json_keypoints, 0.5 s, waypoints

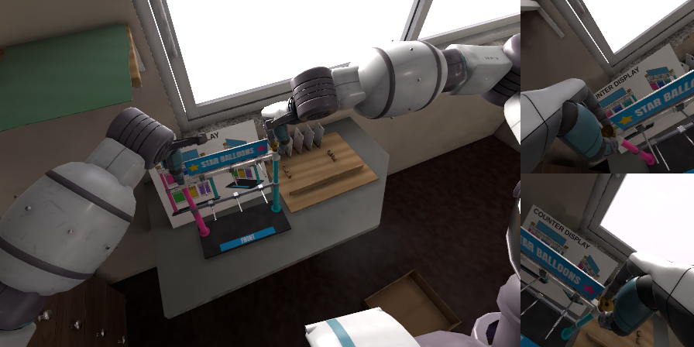R 654 149 342, -1 1 -100, 97 24 -1, 11, tips 20 36 153, 24 79 154, 9 55 84. L 616 430 345, -2 2 -100, -98 -18 1, 11, tips 23 -35 153, 23 -79 155, 8 -54 85. Base. Camera 132 279 865, 63 -9 -77, -21 -98 -5
{"right": {"points": [655.0, 147.8, 462.2, 639.1, 145.5, 342.3, 668.7, 152.7, 342.1], "thumb": [19.6, 36.0, 152.8], "index": [23.8, 79.1, 154.1], "middle": [8.6, 54.6, 83.8]}, "left": {"points": [618.0, 427.9, 464.8, 601.0, 427.0, 345.0, 631.1, 432.6, 344.6], "thumb": [23.4, -35.4, 153.3], "index": [23.3, -78.9, 154.7], "middle": [8.5, -53.8, 85.3]}, "base": [0.0, 0.0, 0.000]}

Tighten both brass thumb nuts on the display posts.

{"right": {"points": [654.7, 149.6, 462.1, 639.4, 146.6, 342.1, 670.7, 152.1, 342.2], "thumb": [20.2, 34.8, 153.1], "index": [23.7, 80.1, 154.1], "middle": [8.7, 54.7, 84.7]}, "left": {"points": [618.5, 431.2, 463.6, 602.0, 429.4, 343.6, 633.7, 433.4, 343.5], "thumb": [22.8, -34.3, 153.6], "index": [23.3, -79.9, 154.7], "middle": [8.5, -53.9, 86.4]}, "base": [0.0, -0.1, 0.000]}
